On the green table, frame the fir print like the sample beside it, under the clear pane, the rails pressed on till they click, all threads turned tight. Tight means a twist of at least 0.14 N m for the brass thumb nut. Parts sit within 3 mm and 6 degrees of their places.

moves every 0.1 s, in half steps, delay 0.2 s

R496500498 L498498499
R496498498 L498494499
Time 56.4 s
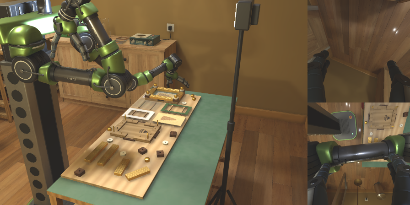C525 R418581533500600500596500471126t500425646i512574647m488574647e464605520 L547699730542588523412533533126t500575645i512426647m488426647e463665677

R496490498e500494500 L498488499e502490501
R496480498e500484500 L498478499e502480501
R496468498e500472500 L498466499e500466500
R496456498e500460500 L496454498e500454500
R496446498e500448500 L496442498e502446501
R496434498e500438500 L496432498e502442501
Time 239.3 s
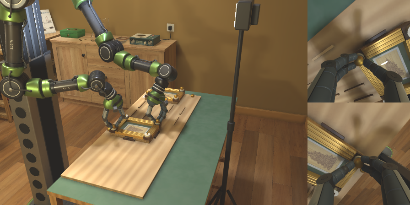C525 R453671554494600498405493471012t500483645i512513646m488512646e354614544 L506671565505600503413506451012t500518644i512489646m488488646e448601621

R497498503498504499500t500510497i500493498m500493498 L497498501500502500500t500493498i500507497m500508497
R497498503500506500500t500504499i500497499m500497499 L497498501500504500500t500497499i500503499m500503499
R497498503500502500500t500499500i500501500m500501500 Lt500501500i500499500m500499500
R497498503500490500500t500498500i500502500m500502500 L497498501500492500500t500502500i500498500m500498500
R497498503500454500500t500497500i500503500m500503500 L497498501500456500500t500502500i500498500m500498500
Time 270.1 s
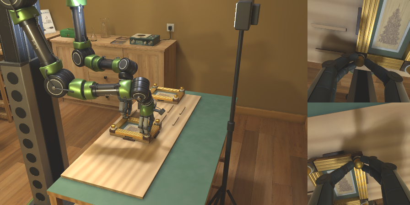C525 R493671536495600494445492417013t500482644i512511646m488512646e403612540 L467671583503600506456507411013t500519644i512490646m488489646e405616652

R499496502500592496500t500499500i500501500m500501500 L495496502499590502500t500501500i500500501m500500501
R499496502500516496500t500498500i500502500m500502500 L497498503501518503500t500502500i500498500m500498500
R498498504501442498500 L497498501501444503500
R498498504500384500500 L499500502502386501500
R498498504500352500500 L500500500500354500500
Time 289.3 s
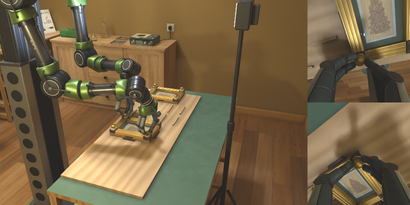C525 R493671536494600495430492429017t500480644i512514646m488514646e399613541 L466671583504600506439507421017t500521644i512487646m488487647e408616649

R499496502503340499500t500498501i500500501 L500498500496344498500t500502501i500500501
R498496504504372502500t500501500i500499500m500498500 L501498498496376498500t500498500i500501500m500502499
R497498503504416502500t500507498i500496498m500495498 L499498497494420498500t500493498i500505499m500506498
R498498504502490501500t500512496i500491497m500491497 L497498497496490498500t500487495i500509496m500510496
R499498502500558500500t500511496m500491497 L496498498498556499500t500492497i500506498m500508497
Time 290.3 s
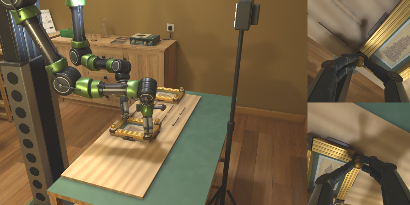C525 R494671536499600493499493400012t500482644i512511646m488512646e409610539 L466671583499600507509507401013t500519644i512490646m488489646e401616655

R499498502501666498500 L496496500497664501500t500492498i500505498
R499498502502640496500t500505499i500497499m500496499 L496496500497640501500t500496499i500503499m500504499
R501496503502596496500t500501500i500499500m500501500 L496496500498596504500t500500499i500501500m500499500
R499498502500526496500t500499500i500501500m500502500 L497498501499526502500t500502500i500499500m500499500
R498498504501448498500t500498500i500501500 L497498501501450503500i500499499m500499499
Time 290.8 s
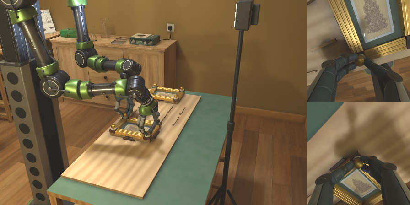C525 R494671536492600497411492454013t500482644i512511646m488512646e396614542 L466671582506600503418507443013t500519645i512490646m488489646e411616647

R497500503500388500500 L500500500500390500500
R498498504500354500500 L500498500500356500500
R498498504501340498500 L497498501500342500500
R498496504503336497500 L498498499498338499500
R499496502504334500500t500501499i500500499 L498498499498338499500
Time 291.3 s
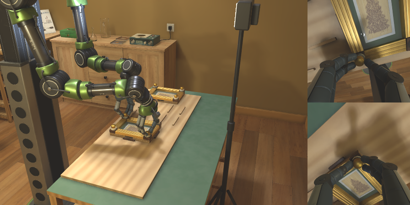C525 R493671536494600495426492433017t500479645i512513646m488514646e398613541 L466671583504600505434507425017t500521645i512487646m488487646e409616649

R501496503504338500500 L500498500496342498500
R501496503504360502500t500500501i500501500m500499500 L501498498496364498500i500499500
R498496504504402502500t500502500i500498500m500497499 L499498497496406498500t500495499i500503499m500503499
R497498503502466501500t500507499i500494499m500494498 L499498497496468498500t500490497i500506498m500507498
R499498502500538500500t500509497i500492498m500492497 L496498498498538499500
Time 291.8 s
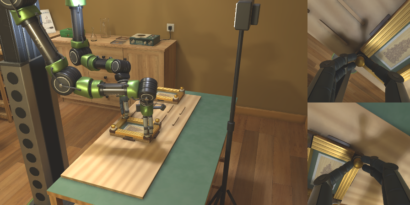C525 R494671536502600493523493403017t500479644i512514646m488514646e412608538 L466671583497600507533508406018t500522645i512487646m488487646e400616657

R499498502500598500500t500506498i500495498m500494498 L496498498498594499500t500494498i500504499
R499498502500636500500t500506498i500494498m500493498 L496498498500632500500
R500498500500656500500 L496498498498650499500
R500498500500662500500m500493498 L496498498498660499500i500504499
R499498502501664498500t500508497i500494498m500492497 L496496500497662501500
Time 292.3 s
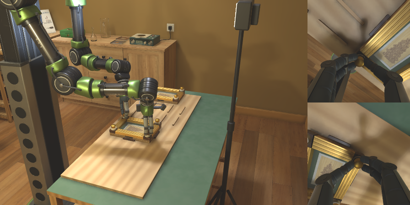C525 R494671536500600493505493400013t500482644i512512646m488513646e410609539 L466671583499600507515507401013t500519644i512490645m488488646e401616656

R499498502501666498500t500509497i500493498m500491497 L496496500497664501500
R499498502500650496500t500510496m500491496 L496496500497648501500t500493498
R501498503500606496500t500509497i500494498m500492497 L496496500498606504500
R501498503500560496500 Lt500494498
Rt500506498i500495498m500493497 Li500505498
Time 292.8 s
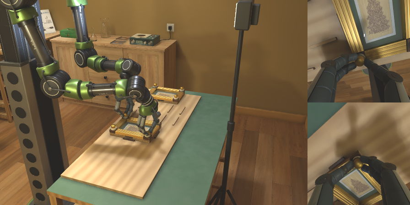C525 R494671536493600497414492449012t500482644i512511646m488512646e397614542 L466671582506600504422507438013t500519644i512489646m488489646e410616647

R499498502501508498500t500507498i500494498m500492497 Lt500494498i500507497
Rt500509497i500493497m500491496 Lt500493498i500508497m500507497
Ri500492497m500490496 Lt500491497i500509496m500508496
Rt500506498i500495498m500493498 L499498502501500498500t500494498i500506498m500506498
R499498502500502500500t500501500i500499500m500499500 L499498502501502498500t500499500i500501500m500501500
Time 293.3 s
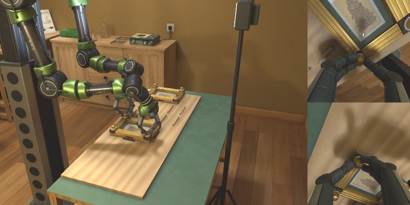C525 R494671536494600499404494473012t500482644i512511646m488512646e394614543 L465671582505600502408505461013t500518644i512489646m488488646e413616645

R499498502500504500500t500499500i500501500m500501500 L499498502501504498500t500501500i500499500m500499500
R499498502500502500500t500497500i500502500m500502500 L497498501500500500500t500502500i500498500m500498500
R499498502500488500500i500502500m500502500 L497500501500484500500
R499498502500454500500 L497500501500444500500
R499500502500420500500t500501500 L497500501500402500500
R499500502500392500500t500503500 L497498501500370500500t500498500
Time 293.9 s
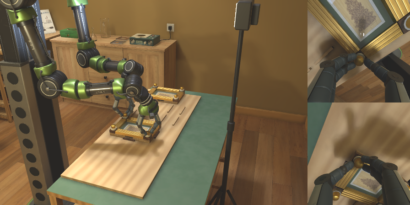C525 R494671536494600499404494473018t500480644i512514646m488515647e394614543 L465671582505600502408506461017t500521644i512486646m488486646e413616645

R498498504500378500500 L498498499498354499500
R499496502501372498500i500502500m500502500 L498498499498348499500
R499498502503370499500 L500498500498346499500
R499498502503370499500 L500498500498344499500t500498499
R499498502502380501500t500498501i500495500m500494500 L500498500498358499500t500502501i500504501m500504501
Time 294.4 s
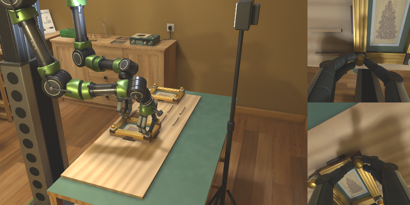C525 R494671536495600495433493426017t500481645i512514647m488516647e400613541 L465671583503600506454507412017t500520645i512486646m488486646e405616652

R497498501502414501500i500495500m500494500 L499498497496396498500
R497498501502450501500i500495500m500494500 L499498497496440498500i500504500m500505500
Rt500501500i500499500m500498499 L499498497499476497500i500506499m500500499
R499498502500506500500t500510497i500493497m500492497 L498498499499508497500t500493498i500506498m500507497
R499498502500544500500t500519492i500485493m500485493 L496498498501552498500t500483493i500513494m500515493
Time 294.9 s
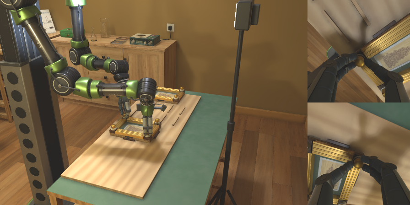C525 R494671536500600494505494400017t500479646i512513647m488513647e410609539 L465671583497600505544506410017t500522646i512489647m488488648e400616658

R499498502500580500500t500525488i500480490m500479490 L496498498500596500500t500475489i500520490m500522490
R500498500500606500500t500523489 L496498498500628500500t500477489i500519490
R500496500500620500500i500481491m500479490 L496496498497646501500t500484493i500513493m500515493
R500496500499624497500 L496496498497652501500t500485494i500512494m500513494
R500496500499626497500i500482492 L496494498497654501500t500484493i500513494m500514494
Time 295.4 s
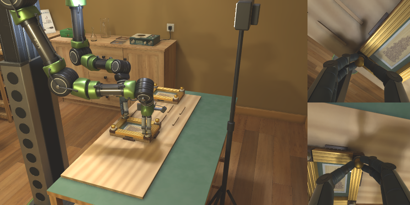C525 R494671537498600494477494403011t500484644i512511646m488512646e406611539 L465672583499600507511507401010t500518644i512492646m488490646e401616656

R499496502499628497500 L496494500497654501500t500482492i500514493m500515493
R499496502501618498500i500484493m500477489 L496496500497642501500t500484493i500514493m500514494
R498496504501584498500 L496494500499600502500t500485494i500513494m500514494
L496494500499556502500t500484494i500514494
Ri500489494m500475487 Lt500483493i500515493m500516493
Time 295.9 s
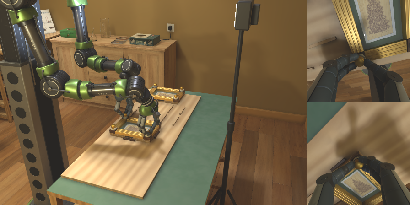C525 R494671536494600497413493452010t500484644i512507645m488513647e397614542 L466672582506600504423507437011t500518644i512491646m488490646e410616648

Lt500481491i500518491m500518491
Lt500479490i500520490m500520490
hold
Rt500514494i500493497m500482493 Lt500486494i500514494m500514494
R496498505500504500500t500503499i500498499m500496499 L497496503500504500500t500497499i500503499m500503499
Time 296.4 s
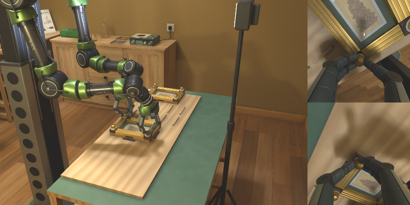C525 R494671536494600498405494470009t500484644i512506645m488514647e395614543 L465672582505600502409506458011t500518644i512490647m488490647e413616645

Rt500499500i500501500m500501500 Lt500501500i500499500m500499500
R496498505500502500500t500498500i500502500m500502500 L497496503500502500500t500502500i500498500m500498500
R496500505500486500500t500497500i500503500m500503500 L497498501500484500500t500503500i500497499m500497499
R495500507499454502500 L499498502500444500500
R495500507499418502500t500498500i500502499m500501499 L499498502500402500500
R495500507499392502500t500501500 L499498502500370500500t500498500
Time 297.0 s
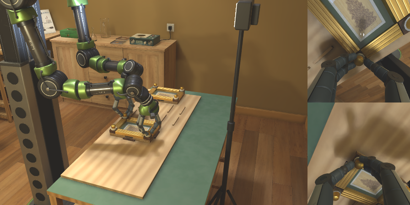C525 R494671536495600498404494471015t500482644i512509646m488518648e395614543 L465671582505600502409506458017t500520644i512487647m488486647e413616645

R498498506502378501500t500503500 L497498501500354500500t500497500i500497500m500497500
R498498504503372499500 L500498500500348500500i500495500m500495500
R498498504503370499500 L500498500498344499500
R498498504503370499500t500503499i500497499 L500498500498344499500t500497500
R499496502502380501500t500498501i500502501m500494500 L498498499496358498500t500502501i500504500m500505500
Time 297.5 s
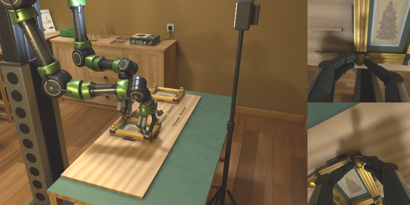C525 R494671537496600494441493419018t500481644i512513646m488518647e401612541 L465671583502600507465507407020t500520644i512484646m488483646e405616652

R499496502502412501500 L498496499497396497500t500503501i500504500m500505500
R497498501502448501500m500494500 L498498499497440497500i500504500
R497498501502480501500m500494499 L498498499499476497500i500504500m500505500
R499498502500508500500t500507498i500495499m500494498 L498498499500508500500i500504500m500505500
R499498502500544500500t500517493i500488495m500487494 L498498499500552500500i500504500m500502500
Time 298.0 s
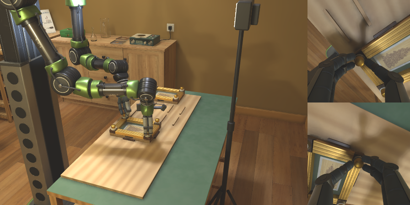C525 R494671537500600494508494401018t500480645i512515646m488514647e410609539 L465671583497600505547506412021t500523645i512485646m488485646e399616658

R499498502500578500500t500524488i500481491m500481490 L498500499500596500500i500505500m500499500
R500498500500606500500t500519491i500485493m500483492 L498500499500628500500t500496499i500502499m500504499
R500498500500620500500t500515494i500489496m500485494 L498498499498644499500t500487496i500508496m500510496
R500496500500626500500t500516493i500487495m500482492 L496498498497652501500t500479491i500514492m500517492
R500496500499628497500t500519492i500485494m500480491 L496496498497654501500t500476489i500517491m500518491
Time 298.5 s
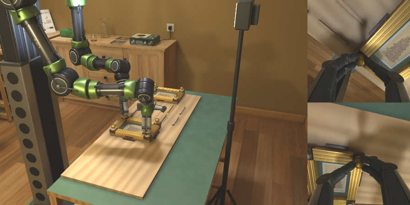C525 R494671537498600494480494402011t500484643i512512645m488513646e407610539 L465671583499600507514507401017t500523645i512489647m488487647e401616656

R497498501499628497500t500520490m500478489 L496496498497654501500t500484493i500513494m500512495
R497498503499616497500m500477488 L496496500497642501500t500485494
R496498505501582498500t500521490i500490496m500474488 L496494498497600501500t500483493i500516493m500513494
R495498507501546498500i500493496m500473487 L498496499t500481492i500519491m500514493
Lt500480491i500522490m500515493
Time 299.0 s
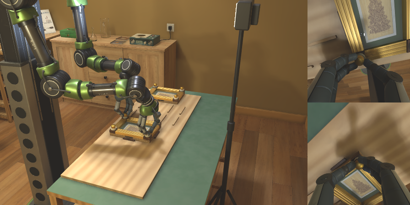C525 R495671536494600497414493449008t500485643i512506644m488515647e397614542 L465671583505600504424507435011t500518643i512489646m488491645e409616648

Rt500513495i500496498m500469484 L499496497500508500500i500523489
Lt500480491i500524488m500515493
hold
Rt500509497i500498499m500479491 Lt500487495i500517493m500510496
Rt500502499i500500499m500497500 L501496498500502500500t500497499i500504499m500502499
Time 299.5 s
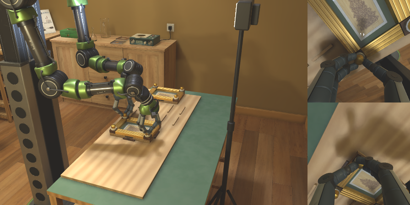C525 R495670536495600498406495468001t500491641i512502643m488515647e395614543 L465671583505600503411506456010t500517643i512487646m488493645e412616646

Rt500499499i500502500m500503501 L501496498500504500500t500501500i500499500m500499500
Rt500498499i500504500m500504501 L501498498500500500500t500503500i500498500m500498500
Rt500496500i500505500m500505501 L501498498499484497500m500498499
Rt500493502i500509502m500507501 L502498496499440497500m500499499
Rt500488504i500518504m500505500 L501498498501396498500t500499500
